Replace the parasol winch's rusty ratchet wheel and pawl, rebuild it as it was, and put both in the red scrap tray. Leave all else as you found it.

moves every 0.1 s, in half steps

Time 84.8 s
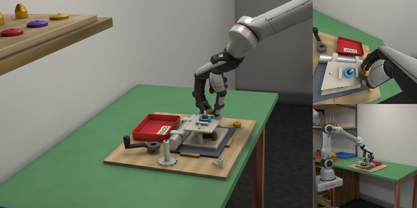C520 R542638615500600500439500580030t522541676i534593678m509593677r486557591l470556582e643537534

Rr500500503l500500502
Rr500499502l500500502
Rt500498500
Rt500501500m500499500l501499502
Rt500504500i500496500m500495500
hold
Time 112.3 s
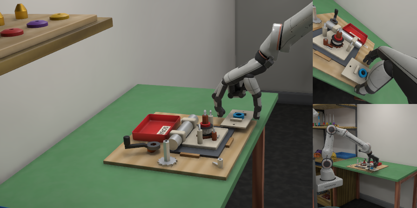C520 R567650635500600500409500541100t522505677i534627678m509627678r486557594l469556584e640539544

hold
Rl501499501
hold
R501488498t500505500i500494500m500494500
R499472496t500510500i500489500m500489500
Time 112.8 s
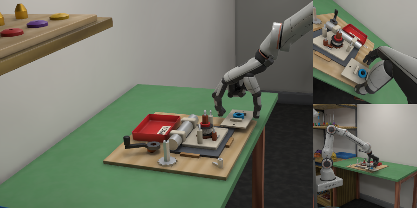C520 R567649635500600500409500541094t522508677i534623678m509623678r486557594l470555585e640538544

R489452486t499511500i500488500m500488500
R475440470t499510500i500488500m500488500
R460438453500498500500t500510500i500488500m500488500
R449450441501496502500t500509500i500495500m500495500
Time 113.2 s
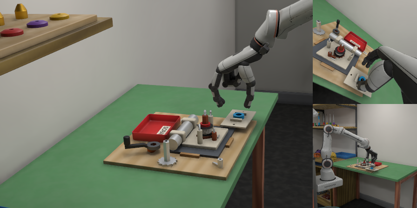C520 R560637627500600500408500540064t521522677i534607678m509607678r486557594l470555585e643538537

R442464435t500498500
R439476432t500502499i499497499m500497499r500500498l500500499
R441482433499498502500t500502500i500497500m500497500r500500499l500500499
R441484433t500505500i500498500l501500500
